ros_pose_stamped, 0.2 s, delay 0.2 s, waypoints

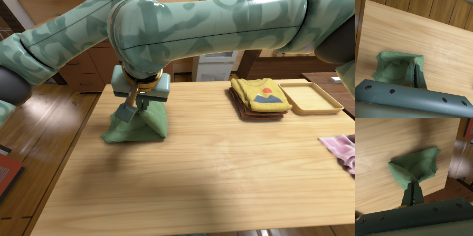R 475 98 161, 31 25 -92, -8 97 23, 4. L 601 107 162, 24 3 -97, 8 -100 -1, 4. Base. Head 0 50. Camera 213 0 416, 64 0 -77, 0 -100 0
right_pose: {position: {x: 0.4753, y: 0.0980, z: 0.1606}, orientation: {x: -0.020, y: 0.979, z: 0.123, w: 0.162}}
right_gripper: {position: 0.0040}
left_pose: {position: {x: 0.6015, y: 0.1074, z: 0.1617}, orientation: {x: -0.992, y: -0.038, z: -0.120, w: 0.012}}
left_gripper: {position: 0.0040}
base: {forward: 0.0000, left: 0.0000, turn_left: 0.000}
head: {pan: 0.001, tilt: 0.873}

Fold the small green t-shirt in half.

right_pose: {position: {x: 0.4652, y: 0.1480, z: 0.1406}, orientation: {x: -0.016, y: 0.978, z: 0.135, w: 0.160}}
right_gripper: {position: 0.0000}
left_pose: {position: {x: 0.5914, y: 0.1574, z: 0.1417}, orientation: {x: -0.989, y: -0.053, z: -0.133, w: 0.028}}
left_gripper: {position: 0.0000}
base: {forward: 0.0003, left: 0.0000, turn_left: 0.000}
head: {pan: 0.001, tilt: 0.857}
